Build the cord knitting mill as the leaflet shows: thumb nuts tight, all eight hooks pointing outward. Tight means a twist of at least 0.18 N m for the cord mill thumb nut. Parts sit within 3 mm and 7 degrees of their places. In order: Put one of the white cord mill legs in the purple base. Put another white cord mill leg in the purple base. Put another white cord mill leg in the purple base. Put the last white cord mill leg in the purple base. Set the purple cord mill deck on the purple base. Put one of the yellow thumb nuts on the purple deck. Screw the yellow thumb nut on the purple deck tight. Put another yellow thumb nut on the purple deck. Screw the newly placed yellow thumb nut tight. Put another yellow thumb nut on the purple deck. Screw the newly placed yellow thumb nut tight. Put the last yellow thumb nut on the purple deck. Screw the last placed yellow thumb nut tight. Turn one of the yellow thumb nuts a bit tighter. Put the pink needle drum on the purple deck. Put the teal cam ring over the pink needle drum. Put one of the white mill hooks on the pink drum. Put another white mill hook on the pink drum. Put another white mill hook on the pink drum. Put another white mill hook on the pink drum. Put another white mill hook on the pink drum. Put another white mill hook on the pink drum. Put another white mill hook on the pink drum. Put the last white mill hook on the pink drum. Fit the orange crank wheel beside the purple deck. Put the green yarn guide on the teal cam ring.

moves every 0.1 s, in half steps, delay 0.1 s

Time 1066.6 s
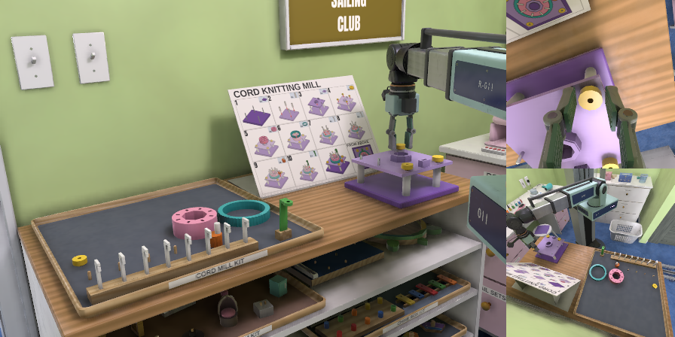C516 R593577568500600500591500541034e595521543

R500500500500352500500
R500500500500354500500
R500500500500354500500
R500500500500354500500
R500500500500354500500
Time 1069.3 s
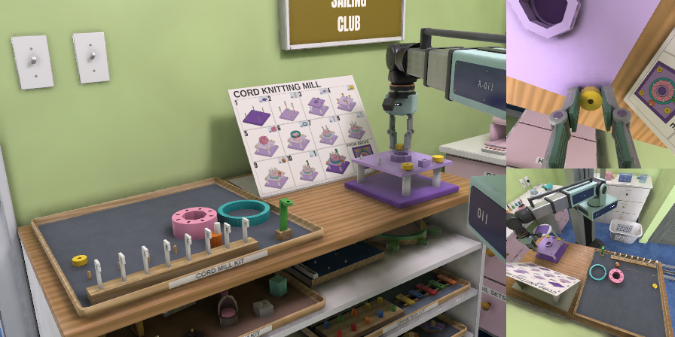C516 R592577568500600500423500564025e595521543

R500502500500646500500
R500502500500646500500
R500502500500646500500
R500502500500646500500
R500502500500648498500
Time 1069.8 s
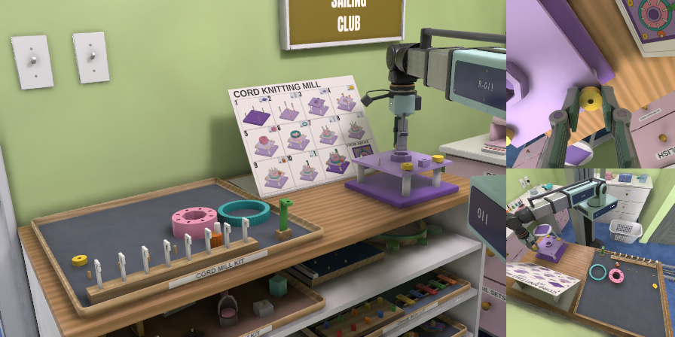C516 R592577568500600500515500599025e595521543

R500502500500648498500
R500502500500646498500
R500502500500646500500
R500502500500646500500
R500502498500646500500
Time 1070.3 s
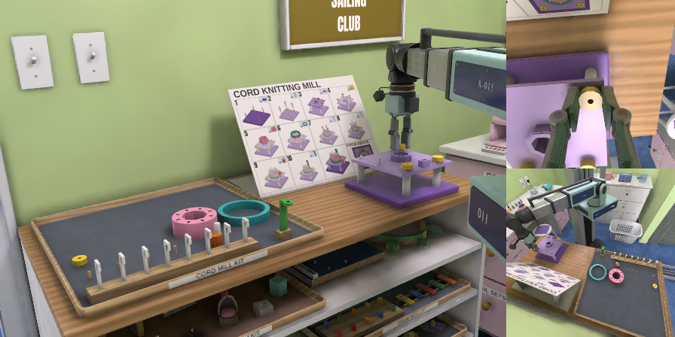C516 R592577568500600500593500536025e595521543

R500502498500646500500
R500502498500646500500
R500502498500646500500
R500502498500646500500
R500502498500648500500
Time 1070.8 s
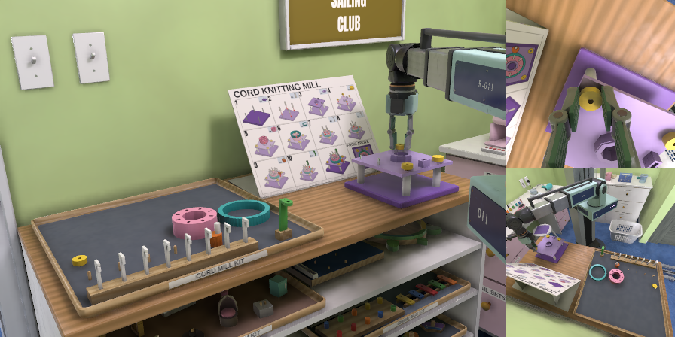C516 R593577568500600500572500430025e595521543

R500502500500648500500
R500502500500646500500
R500502500500646500500
R500502500500646500500
R500502500500646500500
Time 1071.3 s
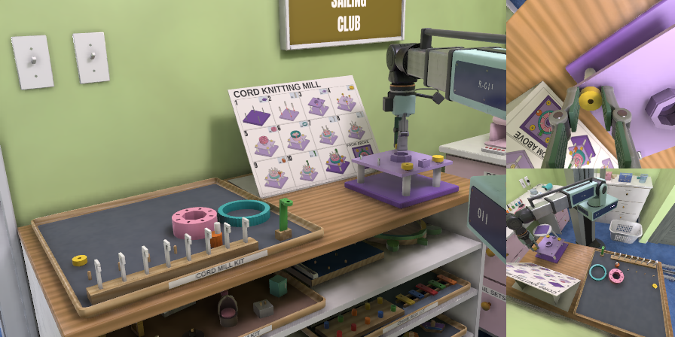C516 R593577568500600500486500401025e595521543

R498502500500646500500
R500502500500646500500
R500502500500640500500
R500502500500600500500
R500502500500556500500
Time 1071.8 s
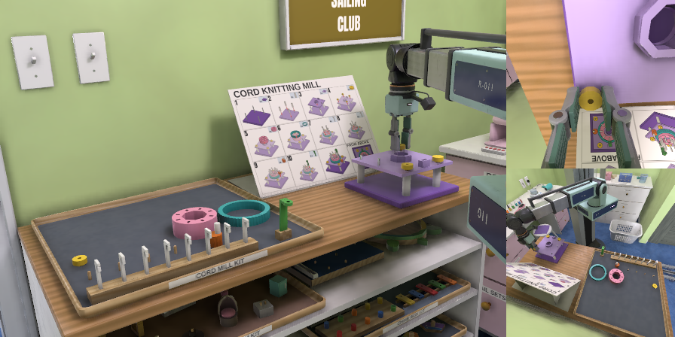C516 R593577568500600500408500460025e595521543

hold
hold
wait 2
R500502500500500500510
R500502500500500500509
hold
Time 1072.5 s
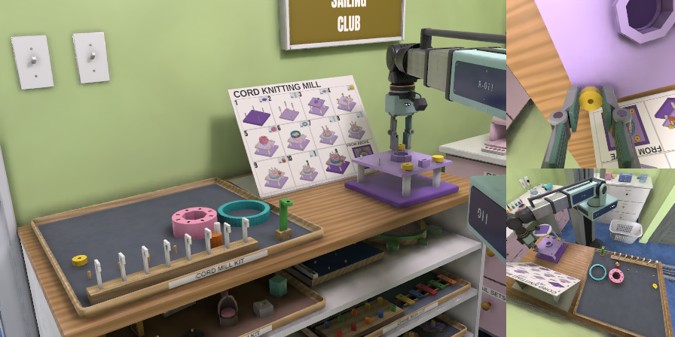C516 R593577568500600500403500475025e595521543

hold
hold
hold
R500500500500474500500
R500500500500430500500
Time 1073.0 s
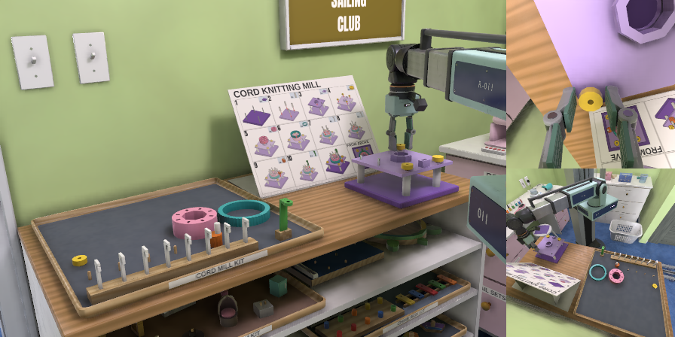C516 R593577568500600500403500475034e595521543

R500500500500388500500
R500500500500364500500
R500500500500356500500
R500500500500354500500
R500500500500354500500
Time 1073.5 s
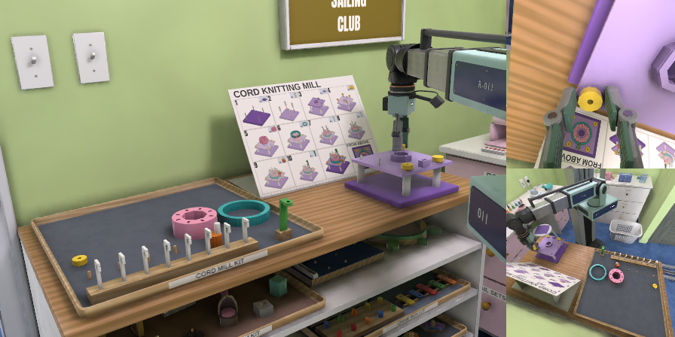C516 R593577568500600500452500412034e595521543

R500500500500354500500
R500500500500354500500
R500500500500354500500
R500500500500354500500
R500500500500354500500
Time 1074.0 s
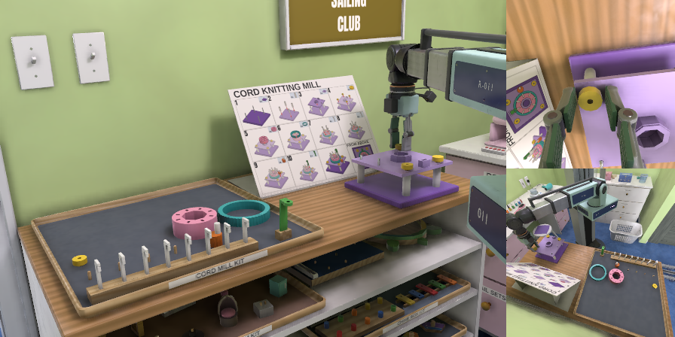C516 R593577568500600500560500420034e595521543

R500500500500354500500
R500500500500354500500
R500500500500354500500
R500500500500354500500
R500500500500354500500
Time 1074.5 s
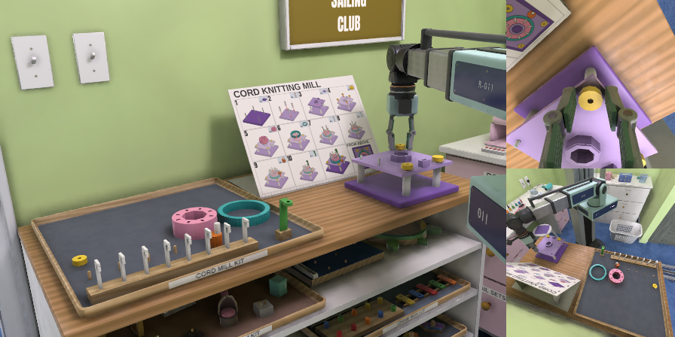C516 R593577568500600500600500500034e595521543

R500500500500354500500
R500500500500354500500
R500500500500354500500
R500500500500354500500
R500500500500354500500
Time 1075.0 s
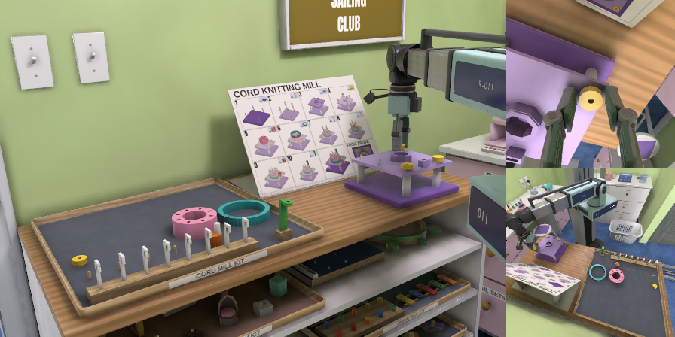C516 R593577568499600500550500586034e595521543

R500500500500354500500
R500500500500354500500
R500500500502354500500
R500500500502354500500
R500500500500354500500
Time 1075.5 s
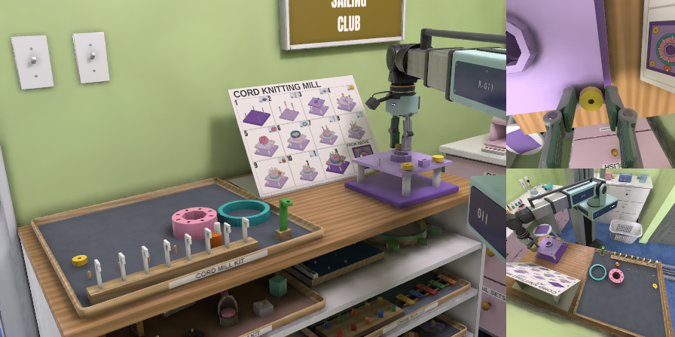C516 R593577568500600500451500587034e595521543

R500500500500354500500
R500500502500378500500
R500500500500422500500
hold
hold
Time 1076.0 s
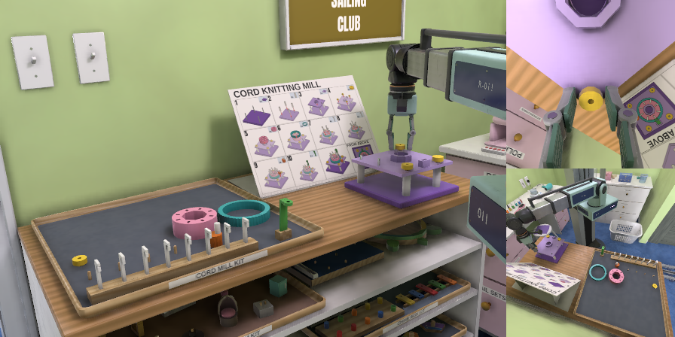C516 R593577568500600500402500522034e595521543

hold
hold
R500500500500500500466
hold
hold
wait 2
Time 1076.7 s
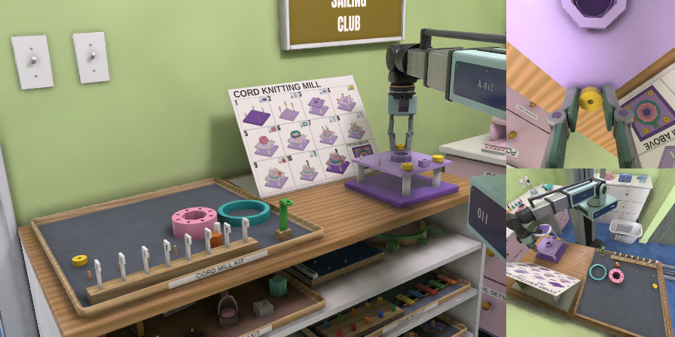C516 R593577568500600500402500519026e595521543

hold
R500500500500508500500
R500500500500546500500
R500500500500590500500
R500500500500626500500
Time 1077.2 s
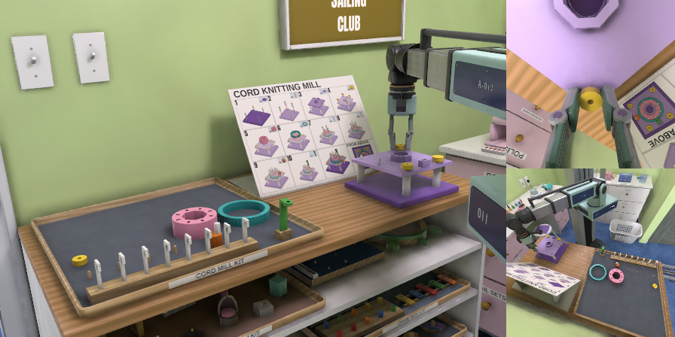C516 R593577568500600500405500532025e595521543

R500500500500640500500
R500500500500646500500
R500500500500646500500
R500500500500646500500
R500500500500646500500
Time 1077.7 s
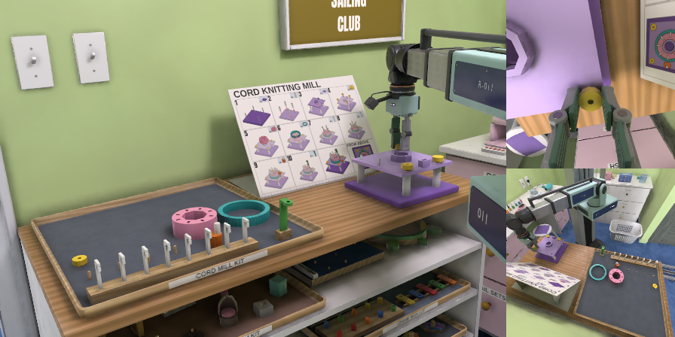C516 R592577568500600500474500597025e595521543

R500500500500646500500
R500500500500646500500
R500500500500646500500
R500500500500646500500
R500500500500646500500
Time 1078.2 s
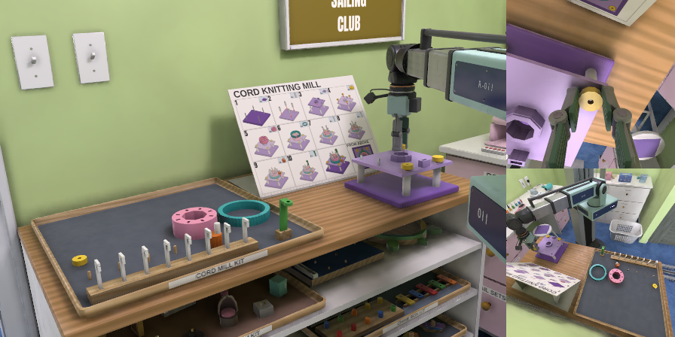C516 R592577568500600500577500563025e595521543

R500500500500648500500
R500500498500648500500
R500500498500646500500
R500500498500646500500
R500500498500646500500
